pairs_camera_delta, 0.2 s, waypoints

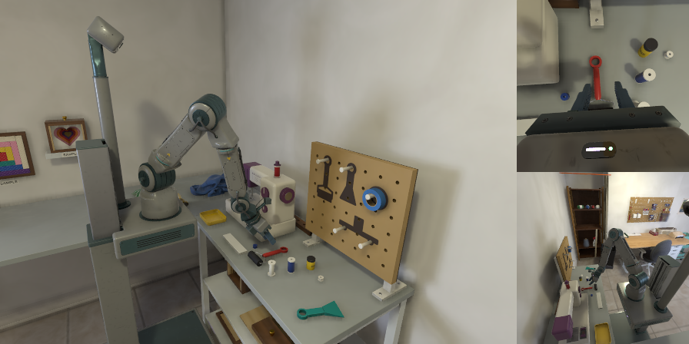R 43 273 1183, 49 73 47, 52 19 -84, 44. Base. Camera 722, 1 -95 -31

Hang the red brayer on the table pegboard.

position x=-17 y=+14 z=+15 rotation rx=+3.9 ry=-0.7 rz=+3.9 | base forward=+0 left=+0 turn_left=+0.0
